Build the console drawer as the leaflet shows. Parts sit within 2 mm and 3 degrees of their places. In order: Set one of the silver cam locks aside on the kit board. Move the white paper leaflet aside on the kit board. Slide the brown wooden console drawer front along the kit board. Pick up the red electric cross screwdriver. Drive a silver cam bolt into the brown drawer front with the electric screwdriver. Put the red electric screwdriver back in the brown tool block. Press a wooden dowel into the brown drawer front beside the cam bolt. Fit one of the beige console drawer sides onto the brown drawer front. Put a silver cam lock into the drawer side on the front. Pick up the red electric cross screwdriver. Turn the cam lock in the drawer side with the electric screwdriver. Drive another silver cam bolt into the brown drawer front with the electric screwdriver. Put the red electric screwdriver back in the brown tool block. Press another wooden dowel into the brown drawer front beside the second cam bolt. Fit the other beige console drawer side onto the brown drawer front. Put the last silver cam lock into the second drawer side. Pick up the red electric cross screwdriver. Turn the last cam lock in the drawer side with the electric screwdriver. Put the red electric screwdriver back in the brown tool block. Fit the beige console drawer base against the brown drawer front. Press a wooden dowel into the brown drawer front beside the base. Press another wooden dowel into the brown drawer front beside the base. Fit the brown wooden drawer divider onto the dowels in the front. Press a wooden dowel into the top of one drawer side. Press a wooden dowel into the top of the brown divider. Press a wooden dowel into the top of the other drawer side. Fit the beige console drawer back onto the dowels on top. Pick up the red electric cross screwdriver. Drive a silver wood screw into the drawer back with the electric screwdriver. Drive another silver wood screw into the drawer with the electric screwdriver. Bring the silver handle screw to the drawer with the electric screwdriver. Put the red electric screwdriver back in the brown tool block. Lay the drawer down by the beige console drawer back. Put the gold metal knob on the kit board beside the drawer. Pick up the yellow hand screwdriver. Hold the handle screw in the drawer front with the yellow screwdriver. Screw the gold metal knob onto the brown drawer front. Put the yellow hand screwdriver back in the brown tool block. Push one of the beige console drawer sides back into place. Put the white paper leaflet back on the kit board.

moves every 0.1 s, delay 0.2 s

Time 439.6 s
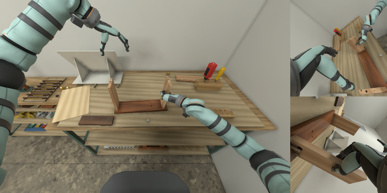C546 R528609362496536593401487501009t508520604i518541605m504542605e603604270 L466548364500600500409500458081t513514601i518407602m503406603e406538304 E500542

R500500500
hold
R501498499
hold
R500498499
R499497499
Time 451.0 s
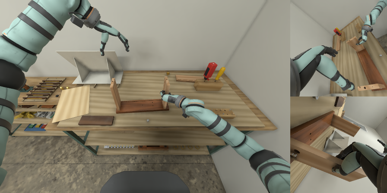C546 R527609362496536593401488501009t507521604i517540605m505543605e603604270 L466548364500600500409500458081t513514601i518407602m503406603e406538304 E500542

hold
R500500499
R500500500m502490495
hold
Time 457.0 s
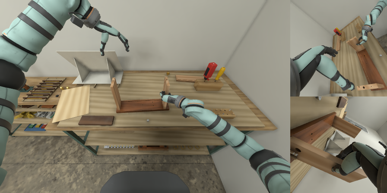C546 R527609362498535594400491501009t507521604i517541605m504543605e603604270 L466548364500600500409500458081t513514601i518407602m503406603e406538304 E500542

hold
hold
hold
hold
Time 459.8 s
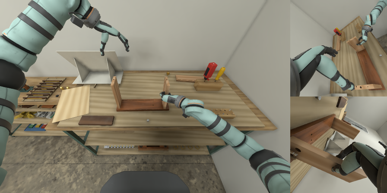C546 R527609361498535594400491501009t507521604i517541605m504543605e603604270 L466548364500600500409500458081t513514601i518407602m503406603e406538304 E500542

R499479499m501491495
R500478499
R504485501501500501500t508531488m500489493
R509493503501501502500
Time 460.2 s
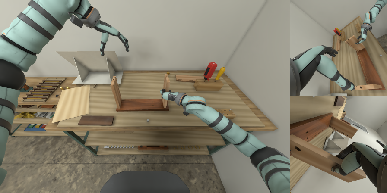C546 R527602361498535594400491501009t508521604i517541605m505543605e604601273 L466548363500600500409500458081t513514601i518407602m503406603e406538304 E500542

R511497505500501502500
R511498505500501502500t507531488m501491495
R507498503m502492496
Rm503493497
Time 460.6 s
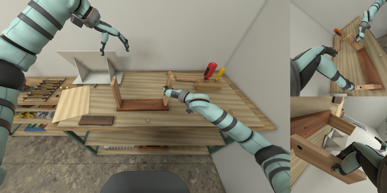C546 R531601364498535594401489502009t509520604i517541605m502542604e606599272 L466548363500600500409500458081t513514601i518407602m503406603e406538304 E500542

hold
Rt506531488m501490494
Rm500488492
hold
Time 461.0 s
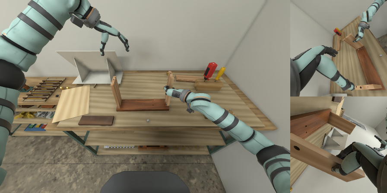C546 R532601364498535594401488502009t508521604i518541605m504544605e607598272 L466548363500600500409500458081t513514601i518407602m503406603e406538304 E500542

Lt504497502i500498500
Lt527481503i501491496m500494499
Lt548455494i502484490m500484496
Lt547431477i504477482m500474490
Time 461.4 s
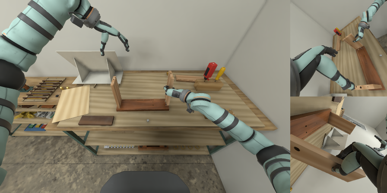C546 R532601364498535594401488502009t508521604i518541605m504543605e607598272 L466548363500600500409500458081t520511603i518404601m503405603e406538304 E500542

Lt517421462i503483486m500475487
Lt488436466m500482488
Li501495495m500490491
Lt486486493i499500500m500496496
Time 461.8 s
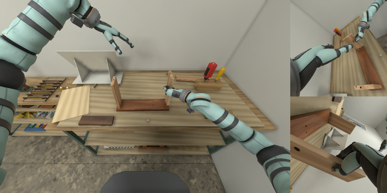C546 R532601364498535594401488502009t508521604i518541605m504543605e607598272 L466548363500600500409500458045t567438577i522383585m503379593e406538304 E500542

Lt495503504i495518515m500517512
Lt495516509i492546525m500558517
Lt487528510i493569519m501584491
Lt477536502i497557508m502570466
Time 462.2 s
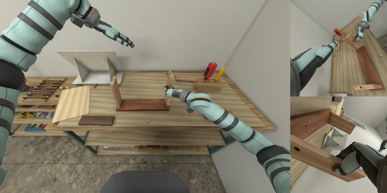C546 R532601364498535594401488502009t508521604i518541605m504543605e607598272 L466548363500600500409500458011t548420569i517398598m503394601e406538304 E500542

Lt476533496i500534499m502535462
Lt483522494i501513498
Lt489513497m500502494
Lt497504499m500501495
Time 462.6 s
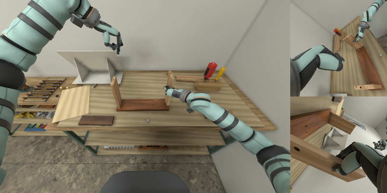C546 R532601364498535594401488502009t508521604i518541605m504543605e607598272 L466548363500600500409500458000t523457570i514454606m505463567e406538304 E500542

R499497498 L503505499501500500500t498502498
R499494498502499501500 L509515501502500500500t498502499i501504499
R499494498503499501500 L514526504504500501500
R500497498504499502500 L518534506505500502500t499501500
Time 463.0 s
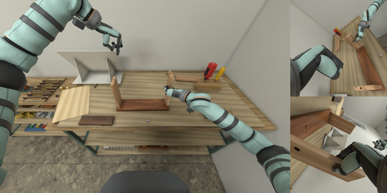C546 R532601364497534594401488502009t508521604i518541605m504543605e607598272 L467550364500600501409501458000t519461568i514456606m505464563e406539304 E500542

R499499497505499503500 L521539507506500501500
R499501497505499503500 L523541507506500501500
R499500498504499502500 L523541506506501501500
R500499498 L522541506507501501500
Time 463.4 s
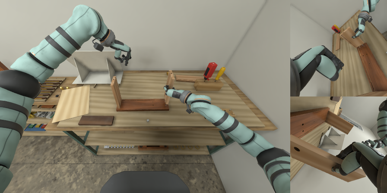C546 R532600364495529596401484499009t508521604i518541605m504543605e607600270 L475566367498600509409502458000t518463568i515460605m505464562e408548306 E500542

R500498498501500500500 L522541506507500501500
L522541506506500501500
L523541507506500501500
L522541507507500501500
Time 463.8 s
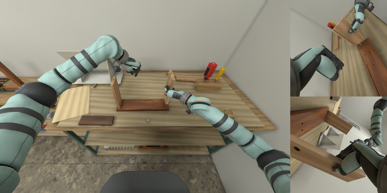C546 R532600363494526596402483498009t508521604i518541605m504543605e607601269 L485585371496598518409504459000t518463568i515460605m505464562e413560308 E500542

L522541507507500501500
L522541507506500501500
L523541506506500501500
L522541506507500501500
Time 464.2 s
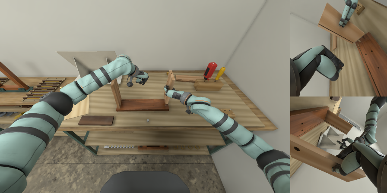C546 R532600363494526596401483498009t508521604i518541605m504543605e606601269 L496603375494596527409506460000t518463568i515460605m505464562e420571308 E500542

L521540506507501501500
L519537506506500501500
L516531505505500501500
L511521504504500501500
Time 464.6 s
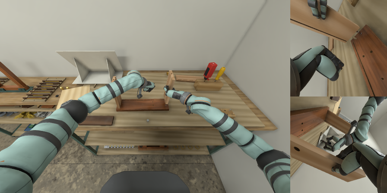C546 R532600363494526596401483498009t508521604i518541605m504543605e606601269 L505622379493593535408508461000t518463568i515460605m505464562e431580307 E500542

L506512502
hold
hold
hold
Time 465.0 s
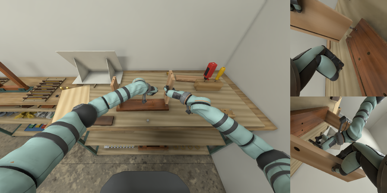C546 R532600363494526596402483498009t508521604i518541605m504543605e606601269 L510631381492592539408508461000t518463568i515460605m505464562e439584305 E500542

hold
hold
R498498499 L497497499
Rt506530488
hold
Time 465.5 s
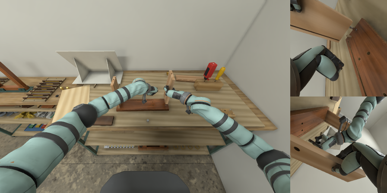C546 R532600363494526596401483498009t508521604i518541605m504543605e606601269 L510631381492592539408508461000t518463568i515460605m505464562e439584305 E500542

L498498498
hold
hold
R499499499
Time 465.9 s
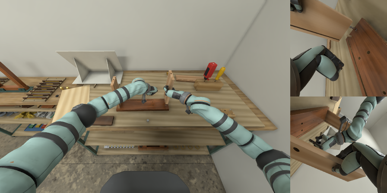C546 R531600363494526596401483498009t507521604i518541605m504543605e606601269 L509630381492592539408508461000t518463568i515460605m505464562e439584305 E500542

R499500499499500500500
R499500499498501500500
R499500499
hold
R499499498499500499500
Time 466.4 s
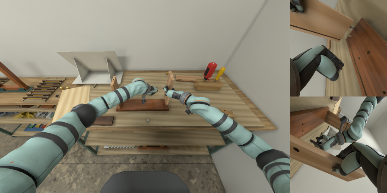C546 R531601364495527596402483499009t507521604i518541605m504543605e606601269 L509630381492592539408508461000t518463568i515460605m505464562e438584305 E500542

hold
hold
R499498499
R499498500
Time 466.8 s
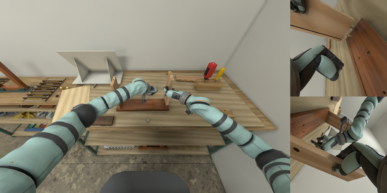C546 R531601363495529596401483500009t507521604i518541605m504543605e606601270 L509630381492592539408508461000t518463568i515460605m505464562e438584305 E500542

hold
R499499499
hold
R498500498
